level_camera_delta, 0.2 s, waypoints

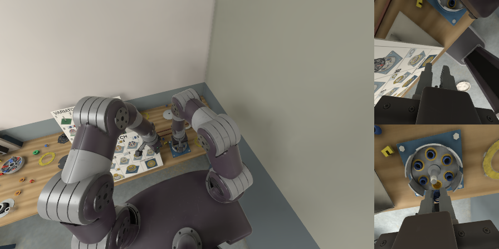R -47 820 397, 0 100 0, 94 0 33, 14. L -179 709 315, 0 100 0, 75 0 -66, 19. Base. Camera 1755, 0 82 57, 100 0 0

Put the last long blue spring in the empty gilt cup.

R500521501500500500492 L500500501500500500500 B500500500
